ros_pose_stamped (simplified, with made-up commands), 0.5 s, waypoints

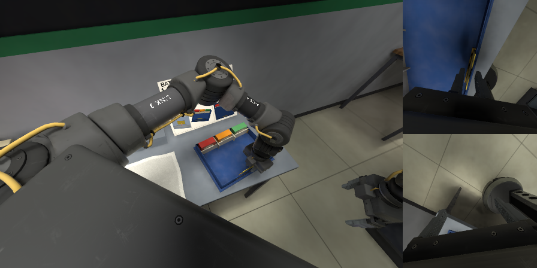R 401 -375 165, 0 0 -100, -100 0 0, 110. L 443 -64 71, 2 -1 -100, -59 -81 -1, 24. Base. Head 25 54. Camera 117 30 679, 53 25 -81, 42 -91 0
right_pose: {position: {x: 0.4009, y: -0.3747, z: 0.1650}, orientation: {x: -0.708, y: 0.707, z: 0.001, w: 0.001}}
right_gripper: {position: 0.1100}
left_pose: {position: {x: 0.4428, y: -0.0642, z: 0.0711}, orientation: {x: 0.951, y: -0.308, z: 0.012, w: 0.001}}
left_gripper: {position: 0.0240}
base: {forward: 0.0000, left: 0.0000, turn_left: 0.000}
head: {pan: 0.436, tilt: 0.946}

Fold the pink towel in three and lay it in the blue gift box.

right_pose: {position: {x: 0.4006, y: -0.3745, z: 0.1651}, orientation: {x: -0.708, y: 0.707, z: 0.001, w: 0.001}}
left_pose: {position: {x: 0.4498, y: -0.0072, z: 0.1036}, orientation: {x: 0.952, y: -0.307, z: 0.005, w: 0.000}}
base: {forward: -0.0001, left: 0.0000, turn_left: 0.000}
